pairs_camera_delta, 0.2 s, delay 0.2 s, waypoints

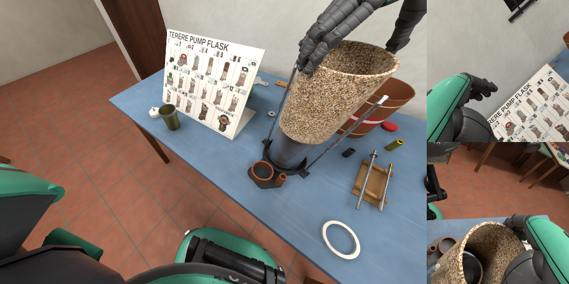R 219 -131 233, 7 57 82, -99 14 -1, 96, tips 15 -18 120, 21 114 119, 4 113 123, -12 109 121, -28 106 101. L -247 -285 200, 36 35 86, -72 69 2, 96, tips 15 12 123, 21 -106 124, 4 -106 125, -13 -107 122, -28 -104 102. Base. Head 19 41. Camera 448, -8 -58 -81

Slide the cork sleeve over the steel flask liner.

R: position x=+3 y=+25 z=+36 thumb thumb_x=-3 thumb_y=+12 thumb_z=+3 index index_x=-1 index_y=-9 index_z=+3 middle middle_x=+1 middle_y=-13 middle_z=+2 ring ring_x=+2 ring_y=-6 ring_z=+2 little little_x=+0 little_y=+0 little_z=-1 | L: rotation rx=-0.5 ry=-0.2 rz=-0.1 | base forward=+0 left=+0 turn_left=+0.0
